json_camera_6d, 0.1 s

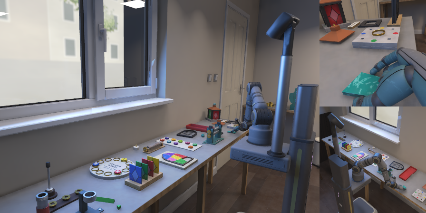R 614 210 1934, -63 52 59, 63 -11 77, 31, tips 13 8 105, 13 68 105, 6 36 62. Base. Camera 524, 2 -99 -16
{"arm": {"position": [0.614, 0.210, 1.934], "rotation": [-0.458, -0.851, 0.259, 0.632, -0.106, 0.768], "gripper": 0.031, "thumb": [0.013, 0.008, 0.105], "index": [0.013, 0.068, 0.105], "middle": [0.006, 0.036, 0.062]}, "base": [0.000, 0.000, 0.000]}

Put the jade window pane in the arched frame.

{"arm": {"position": [0.614, 0.212, 1.934], "rotation": [-0.458, -0.850, 0.259, 0.632, -0.107, 0.767], "gripper": 0.026, "thumb": [0.013, 0.011, 0.105], "index": [0.013, 0.063, 0.105], "middle": [0.006, 0.036, 0.062]}, "base": [0.000, 0.000, 0.000]}
